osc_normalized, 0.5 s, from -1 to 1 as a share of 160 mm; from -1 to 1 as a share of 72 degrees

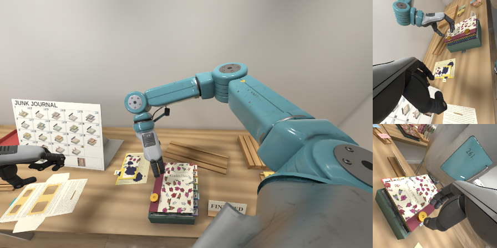R 394 -163 148, -1 0 -100, -91 42 1, 34, tips 15 22 124, 24 71 125, 7 71 126. L 548 102 202, 0 0 -100, -1 100 0, 20, tips 17 -22 106, 17 -71 108, 6 -43 74. Base. Head -43 40. Camera 136 -58 558, 56 -52 -64, -68 -73 0

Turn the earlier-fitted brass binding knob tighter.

[0.024, -0.021, -0.163, -0.002, -0.001, 0.024, 0.30, 0.000, 0.000, 0.000, 0.000, 0.000, 0.000, 0.000, 0.000, 0.000, 0.000, 0.000, 0.000, 0.000, 0.000, 0.000, 0.58, 0.000, 0.000, 0.000, 0.000, 0.000, 0.000, 0.000, 0.000, 0.000, 0.000, 0.000, 0.000, 0.000, 0.000]
